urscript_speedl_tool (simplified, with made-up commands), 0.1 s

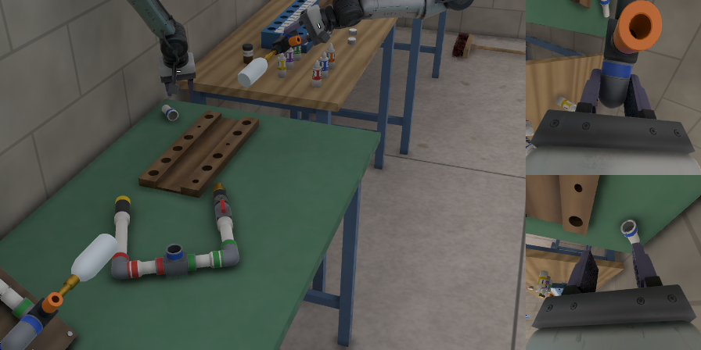R -254 775 1694, -3 94 34, -98 4 -18, 50. L 65 671 1796, -89 45 4, -44 -89 12, 34. Base. Camera 1730, -1 53 84, 100 3 0

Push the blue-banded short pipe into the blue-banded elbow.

right: speedl(in_tool([-0.197, 0.069, 0.172, -0.22, 0.14, -0.47]), a=5)
right: rq_move(120)
left: speedl(in_tool([0.272, -0.083, -0.042, 0.05, 0.14, -0.10]), a=5)
left: rq_move(255)
set_base([0.000, 0.000, 0.00])
